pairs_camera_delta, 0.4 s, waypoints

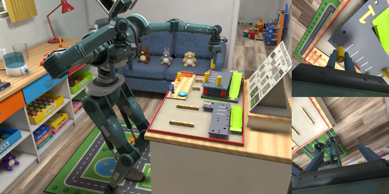R -105 -111 1211, 3 89 46, -58 38 -72, 110. L 456 -242 1829, 3 89 45, 21 43 -88, 23. Base. Camera 800, -3 -89 -46

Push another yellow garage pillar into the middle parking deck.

R: position x=+0 y=+0 z=+0 rotation rx=-0.2 ry=-0.4 rz=-0.6 | L: position x=-1 y=+12 z=+6 grip=-23 | base forward=+0 left=+0 turn_left=+0.0
